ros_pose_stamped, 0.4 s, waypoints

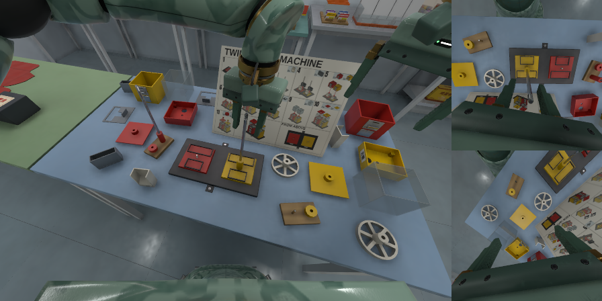R 420 -289 303, -1 1 -100, 75 67 0, 110. L 452 -50 214, -6 4 -100, 46 89 1, 44. Base. Head 0 54. Camera 176 0 496, 59 0 -81, 0 -100 0
right_pose: {position: {x: 0.4196, y: -0.2891, z: 0.3029}, orientation: {x: -0.409, y: -0.913, z: -0.001, w: 0.004}}
right_gripper: {position: 0.1100}
left_pose: {position: {x: 0.4517, y: -0.0502, z: 0.2144}, orientation: {x: -0.236, y: -0.971, z: -0.012, w: 0.032}}
left_gripper: {position: 0.0444}
base: {forward: 0.0000, left: 0.0000, turn_left: 0.000}
head: {pan: 0.001, tilt: 0.941}

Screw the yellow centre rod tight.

right_pose: {position: {x: 0.4199, y: -0.2886, z: 0.3028}, orientation: {x: -0.409, y: -0.913, z: -0.001, w: 0.004}}
left_pose: {position: {x: 0.4523, y: -0.0508, z: 0.2286}, orientation: {x: -0.025, y: -0.970, z: -0.007, w: 0.241}}
base: {forward: 0.0000, left: -0.0001, turn_left: 0.000}
